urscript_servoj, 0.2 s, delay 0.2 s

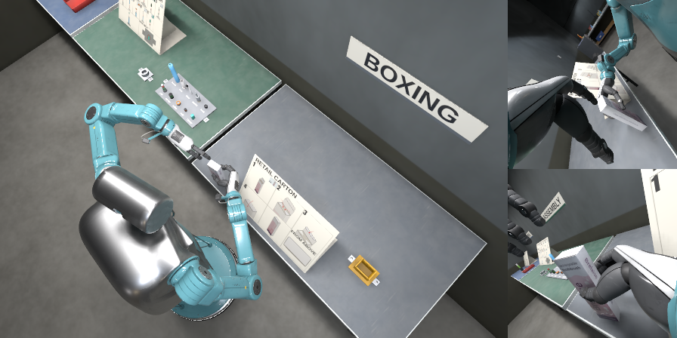R joints 27 19 -45 123 38 -44 70, 405 92 933, -19 92 -33, 98 20 0, 23, tips 15 27 124, 22 65 125, 4 65 126. L joints 79 72 -48 136 106 -60 -20, 381 161 1055, 23 -17 -96, -15 97 -21, 96, tips 7 19 120, 22 -75 126, 5 -110 125. Torso joints 249. Base. Camera 233 -496 2217, 21 35 -91, 73 -68 -9
servoj([0.4727, 0.3378, -0.7796, 2.1386, 0.6597, -0.7680, 1.2253]) # right
rq_move(193) # right
set_thumb([0.015, 0.027, 0.124]) # right
set_index([0.022, 0.065, 0.125]) # right
set_middle([0.004, 0.065, 0.126]) # right
servoj([1.3832, 1.2490, -0.8381, 2.3803, 1.8514, -1.0452, -0.3499]) # left
rq_move(0) # left
set_thumb([0.007, 0.019, 0.120]) # left
set_index([0.022, -0.075, 0.126]) # left
set_middle([0.005, -0.110, 0.125]) # left
set_torso([0.249])
set_base([0.000, 0.000, 0.0000])

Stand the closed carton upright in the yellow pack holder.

servoj([0.3939, 0.6709, -0.6325, 2.3663, 0.9021, -0.7055, 1.2530]) # right
rq_move(232) # right
set_thumb([0.015, 0.036, 0.122]) # right
set_index([0.021, 0.059, 0.123]) # right
set_middle([0.004, 0.062, 0.124]) # right
servoj([1.4349, 1.2160, -0.8098, 2.3420, 1.8911, -1.1042, -0.3313]) # left
